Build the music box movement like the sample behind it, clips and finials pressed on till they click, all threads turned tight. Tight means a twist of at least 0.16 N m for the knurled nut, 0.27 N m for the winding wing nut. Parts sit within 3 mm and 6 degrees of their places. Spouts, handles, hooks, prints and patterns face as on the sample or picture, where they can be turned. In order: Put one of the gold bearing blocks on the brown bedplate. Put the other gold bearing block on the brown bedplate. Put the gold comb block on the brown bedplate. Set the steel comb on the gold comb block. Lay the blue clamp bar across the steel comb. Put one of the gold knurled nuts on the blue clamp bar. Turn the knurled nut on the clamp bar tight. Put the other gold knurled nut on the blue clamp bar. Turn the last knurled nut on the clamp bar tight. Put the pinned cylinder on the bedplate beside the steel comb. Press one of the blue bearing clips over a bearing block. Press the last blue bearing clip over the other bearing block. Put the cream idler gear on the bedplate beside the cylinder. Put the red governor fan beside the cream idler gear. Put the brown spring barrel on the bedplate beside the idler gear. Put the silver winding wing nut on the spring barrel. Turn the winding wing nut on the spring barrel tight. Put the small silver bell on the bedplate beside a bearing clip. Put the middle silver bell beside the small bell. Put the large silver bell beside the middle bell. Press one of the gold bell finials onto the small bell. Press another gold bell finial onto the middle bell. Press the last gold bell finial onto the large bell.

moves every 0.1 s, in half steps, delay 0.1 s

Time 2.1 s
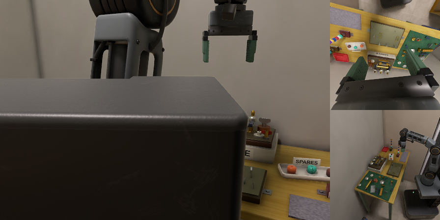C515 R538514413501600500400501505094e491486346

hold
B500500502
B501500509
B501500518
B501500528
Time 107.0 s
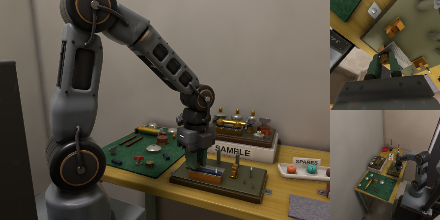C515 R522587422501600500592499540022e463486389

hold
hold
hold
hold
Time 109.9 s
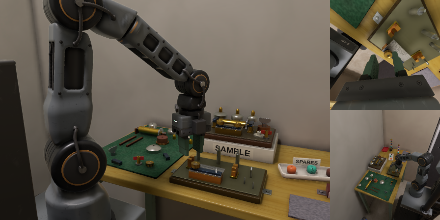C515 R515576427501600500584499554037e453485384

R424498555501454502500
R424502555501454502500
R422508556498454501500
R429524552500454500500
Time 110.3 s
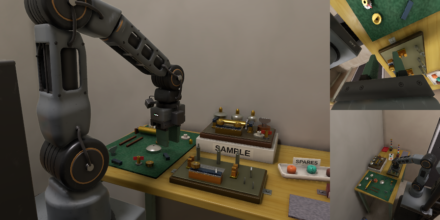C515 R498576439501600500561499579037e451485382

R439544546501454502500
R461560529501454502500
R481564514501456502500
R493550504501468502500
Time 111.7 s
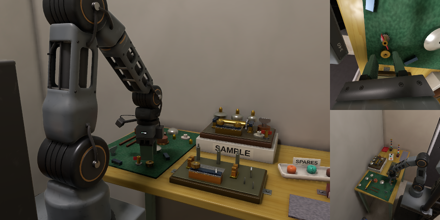C515 R487592447501600500518499598037e457485393

R501534502
R500530500
R500518500500500500479
hold
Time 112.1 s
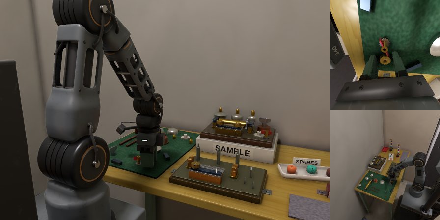C515 R487599447500600501518499598037e459486397

hold
hold
hold
hold
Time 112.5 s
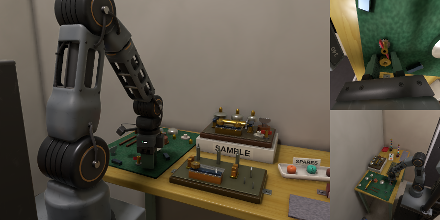C515 R487599447500600501518499598023e459486397

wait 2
R500500500500500500491
R500496500
R500488500
R500478500
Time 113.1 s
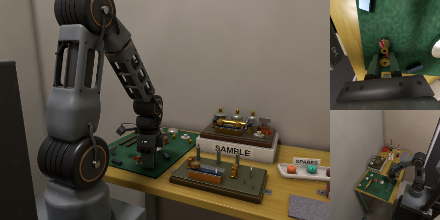C515 R487598447500600500518500598022e459486397

R501468502500498500500
R502458499500490500500
R503452498500476500500
R508452495500456500500
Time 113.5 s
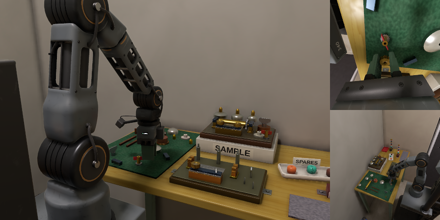C515 R487589447500600501509499600022e455485390

R514456491500438500500
R522462486500430500500
R529470482500430500500
R536478478500428500500
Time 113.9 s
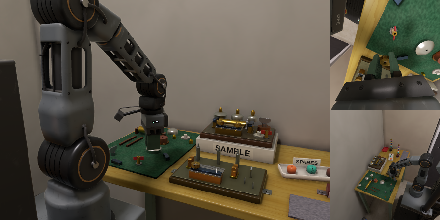C515 R492581444500600501461499592022e453485385

R538486474499428498500
R540494473499428498500
R541500474500428500500
R542500473500428500500
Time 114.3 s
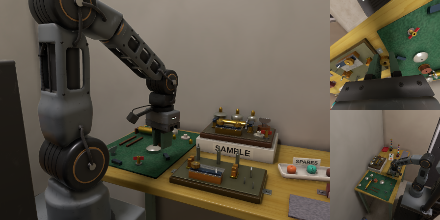C515 R500579439500600501419499559022e453485385

R542500473499430498500
R540500473499428498500
R540500473500428500500
R540500473500428500500
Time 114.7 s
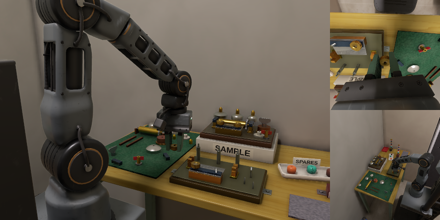C515 R509579433500600500401500510022e455485386

R541500474500428500500
R541500474500428500500
R541500472499428498500
R541500472501428497500
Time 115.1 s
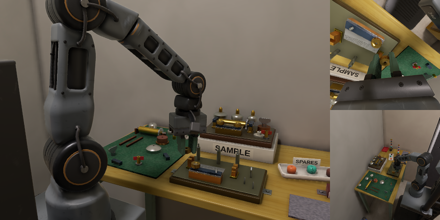C515 R518579427500600500409500457022e458485387

R541500474502428499500
R541500474500428500500
R541502474500428500500
R540504473500428500500
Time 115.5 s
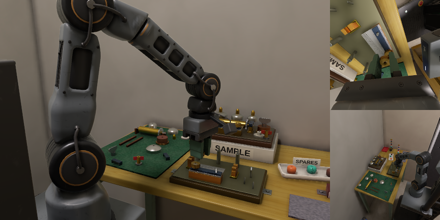C515 R527580421500600500444500417022e463486389

R540506473499428498500
R536510478499428498500
R527514483500432500500
R517514489500448500500
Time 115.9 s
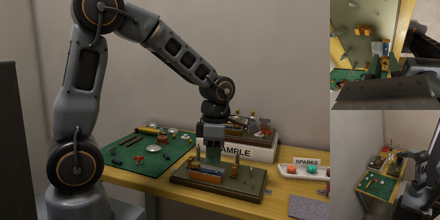C515 R534582416500600500493500400022e468487390

R507510496502468499500
R502506499502484499500
R500502500500494500500
hold
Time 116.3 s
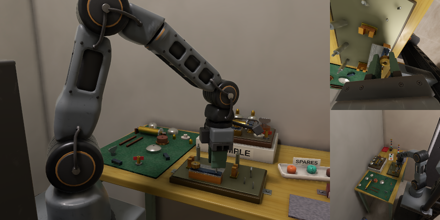C515 R535583416500600500509500400022e469487390

hold
R500502500
R500504500
R498508501
R498510501
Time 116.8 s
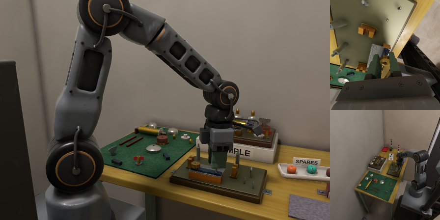C515 R535584416500600500509500400022e470487390

R500510500
R500510500
R500514500
R500500500
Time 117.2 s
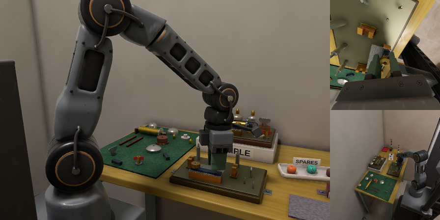C515 R535585416500600500509500400022e470487390

hold
hold
hold
hold
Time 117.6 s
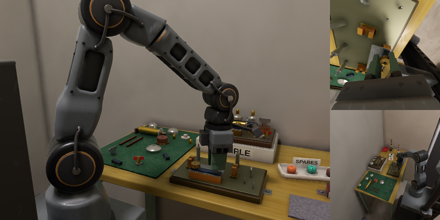C515 R535585416500600500509500400022e470487390

hold
R502502499
R503504498499500498500
R501504497
hold
R498500497
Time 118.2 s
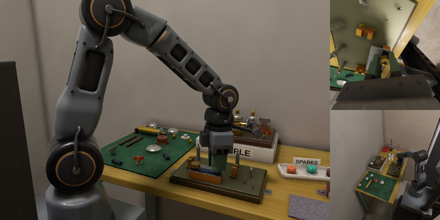C515 R536586415501600500509500400022e470487390

R496500498
hold
R496500500
R495500503
R498500504
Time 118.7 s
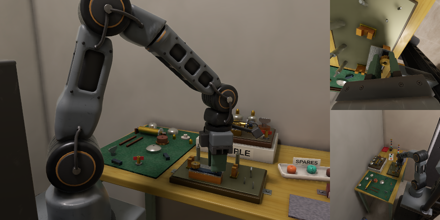C515 R535586416502600500509500400022e470487390

R499500503
R501500502
R503500501
R503500498
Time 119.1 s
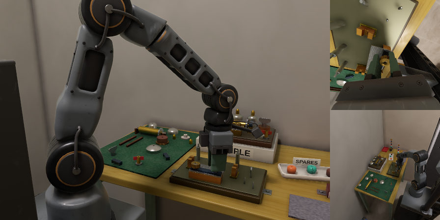C515 R536586416501600500509499400022e471487390

hold
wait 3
R500500500
R500504500
R500506500
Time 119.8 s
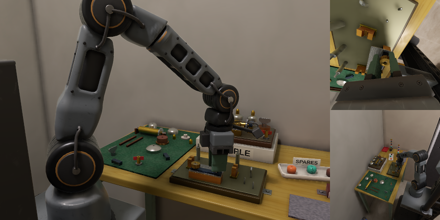C515 R536586416501600500509500400022e471488391

R500508500
R500508500
hold
hold
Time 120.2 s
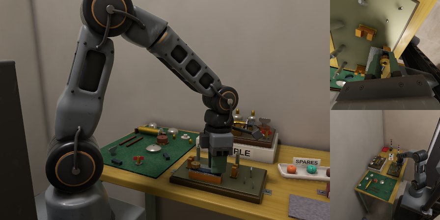C515 R536587416501600500509500400022e471488391

R502506499500546500500
R502506499500592500500
R502506499500610500500
R500506500500614500500
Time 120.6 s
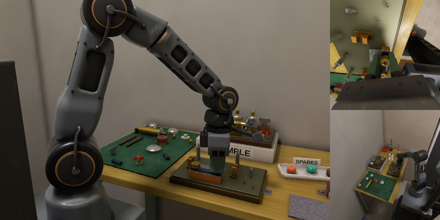C515 R536587416501600500467500406022e471488391

R500506500500612500500
R501506502500612500500
R503506501500612500500
R503506501502612499500
